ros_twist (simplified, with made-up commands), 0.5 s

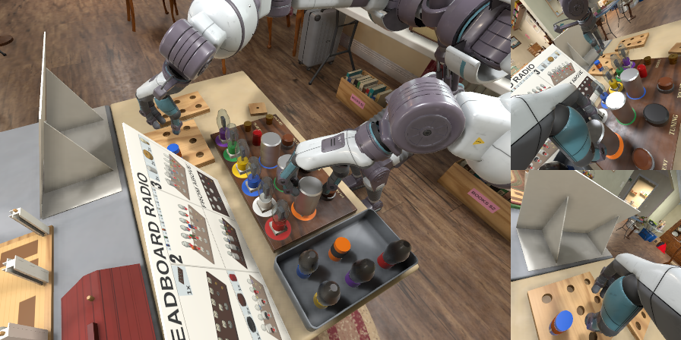R 979 40 110, 0 0 -100, 69 -73 0, 42, tips 21 27 153, 30 89 155, 6 89 155. L 701 358 122, -1 1 -100, -88 47 1, 44, tips 21 -26 153, 30 -90 154, 5 -91 154. Camera 921 612 562, -21 -59 -78, -95 33 1

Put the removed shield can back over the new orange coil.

right_twist: {linear: {x: 0.000, y: 0.000, z: 0.000}, angular: {x: 0.00, y: 0.00, z: 0.00}}
right_gripper: {position: 0.042}
right_thumb: {thumb_x: 0.000, thumb_y: 0.000, thumb_z: 0.000}
right_index: {index_x: 0.000, index_y: 0.000, index_z: 0.000}
right_middle: {middle_x: 0.000, middle_y: 0.000, middle_z: 0.000}
left_twist: {linear: {x: 0.001, y: 0.000, z: -0.025}, angular: {x: 0.00, y: 0.00, z: 0.00}}
left_gripper: {position: 0.029}
left_thumb: {thumb_x: 0.000, thumb_y: 0.000, thumb_z: 0.000}
left_index: {index_x: 0.000, index_y: 0.000, index_z: 0.000}
left_middle: {middle_x: 0.000, middle_y: 0.000, middle_z: 0.000}
